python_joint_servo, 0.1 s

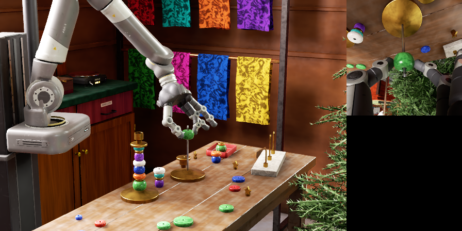R joints -21 11 7 127 -61 43 7, 533 112 167, 42 -28 -86, 64 76 7, 37, tips 0 -32 176, 30 108 171, 0 29 177, -30 98 175. Torso joints 733. Camera 934 -1740 669, -23 95 -23, 97 24 0
arm.servo_j([-0.374, 0.187, 0.120, 2.223, -1.062, 0.754, 0.125])
arm.gripper.move(0.037)
arm.move_thumb(0.000, -0.032, 0.176)
arm.move_index(0.030, 0.108, 0.171)
arm.move_middle(0.000, 0.029, 0.177)
arm.move_ring(-0.030, 0.098, 0.175)
torso.move(0.733)

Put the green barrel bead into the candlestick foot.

arm.servo_j([-0.400, 0.268, 0.093, 2.250, -1.169, 0.675, 0.298])
arm.gripper.move(0.022)
arm.move_thumb(0.000, -0.021, 0.173)
arm.move_index(0.030, 0.108, 0.170)
arm.move_middle(0.000, 0.014, 0.173)
